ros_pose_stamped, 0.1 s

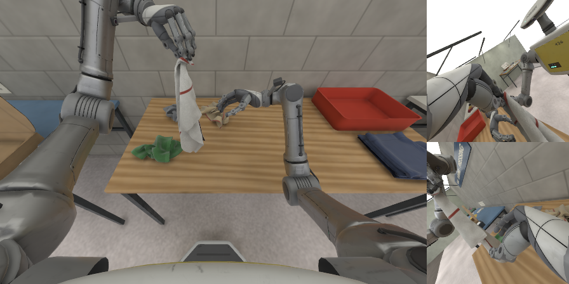R 595 -42 288, -50 80 -34, 85 53 -1, 38, tips 14 23 134, 25 77 136, 7 77 135, -11 78 132. L 580 79 481, -31 -49 -82, 43 69 -58, 0, tips 16 -38 135, 25 -53 135, 9 -54 137, -12 -51 131. Base. Head 0 49. Camera 135 0 622, 66 0 -75, 0 -100 0
right_pose: {position: {x: 0.5954, y: -0.0419, z: 0.2880}, orientation: {x: -0.401, y: -0.715, z: -0.276, w: 0.502}}
right_gripper: {position: 0.0377}
right_thumb: {thumb_x: 0.0141, thumb_y: 0.0234, thumb_z: 0.1340}
right_index: {index_x: 0.0246, index_y: 0.0772, index_z: 0.1356}
right_middle: {middle_x: 0.0065, middle_y: 0.0774, middle_z: 0.1351}
right_ring: {ring_x: -0.0113, ring_y: 0.0780, ring_z: 0.1315}
left_pose: {position: {x: 0.5796, y: 0.0793, z: 0.4810}, orientation: {x: -0.263, y: -0.916, z: 0.292, w: 0.083}}
left_gripper: {position: 0.0000}
left_thumb: {thumb_x: 0.0164, thumb_y: -0.0382, thumb_z: 0.1352}
left_index: {index_x: 0.0247, index_y: -0.0531, index_z: 0.1354}
left_middle: {middle_x: 0.0091, middle_y: -0.0543, middle_z: 0.1366}
left_ring: {ring_x: -0.0117, ring_y: -0.0511, ring_z: 0.1310}
base: {forward: 0.0000, left: 0.0000, turn_left: 0.000}
head: {pan: 0.001, tilt: 0.848}

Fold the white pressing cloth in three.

right_pose: {position: {x: 0.6026, y: -0.0203, z: 0.2954}, orientation: {x: -0.373, y: -0.724, z: -0.263, w: 0.518}}
right_gripper: {position: 0.0376}
right_thumb: {thumb_x: 0.0143, thumb_y: 0.0238, thumb_z: 0.1348}
right_index: {index_x: 0.0246, index_y: 0.0766, index_z: 0.1349}
right_middle: {middle_x: 0.0065, middle_y: 0.0773, middle_z: 0.1353}
right_ring: {ring_x: -0.0113, ring_y: 0.0783, ring_z: 0.1308}
left_pose: {position: {x: 0.5736, y: 0.0829, z: 0.4822}, orientation: {x: -0.295, y: -0.906, z: 0.289, w: 0.094}}
left_thumb: {thumb_x: 0.0214, thumb_y: -0.0771, thumb_z: 0.1170}
left_index: {index_x: 0.0195, index_y: -0.0324, index_z: 0.1255}
left_middle: {middle_x: 0.0054, middle_y: -0.0411, middle_z: 0.1296}
left_ring: {ring_x: -0.0117, ring_y: -0.0518, ring_z: 0.1310}
base: {forward: 0.0000, left: 0.0001, turn_left: 0.000}
